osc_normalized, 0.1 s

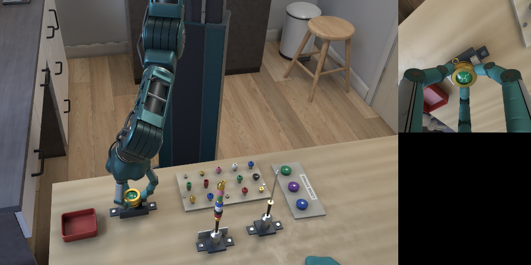R 480 -16 56, 0 1 -100, 62 78 0, 38, tips 0 -28 152, 23 13 152, -24 14 152. Base. Camera 1094 245 835, -74 -13 -66, -20 98 3

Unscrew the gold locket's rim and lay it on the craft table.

[-0.002, 0.001, 0.002, -0.003, -0.001, 0.328, 0.69, 0.000, 0.000, 0.000, 0.000, 0.000, 0.000, 0.000, 0.000, 0.000, 0.000, 0.000, 0.000]
